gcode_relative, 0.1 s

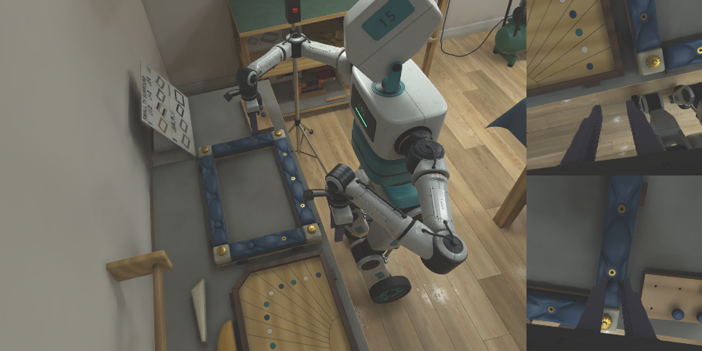R 479 -301 107, 0 1 -100, 1 -100 -1, 22. L 332 309 177, 0 0 -100, -8 -100 0, 38. Base. Camera 586 918 1242, -6 -64 -76, -97 21 -10

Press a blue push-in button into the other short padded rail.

T1 G91 G1 X0.5 Y0.4 Z-6.2 A0.0 B0.0 C0.0 S0.0
